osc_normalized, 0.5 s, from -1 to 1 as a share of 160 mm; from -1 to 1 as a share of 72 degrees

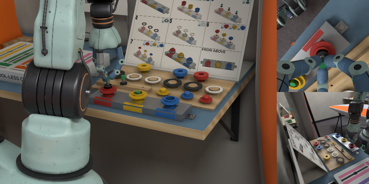R 278 202 935, 0 0 -100, 88 47 0, 8, tips 0 -11 146, 10 5 146, -12 7 146. Camera -546 -739 1431, 65 64 -41, 69 -72 -4

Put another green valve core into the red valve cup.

[0.000, 0.002, -0.104, 0.000, 0.000, 0.000, 1.00, 0.000, 0.000, 0.000, 0.000, 0.000, 0.000, 0.000, 0.000, 0.000]
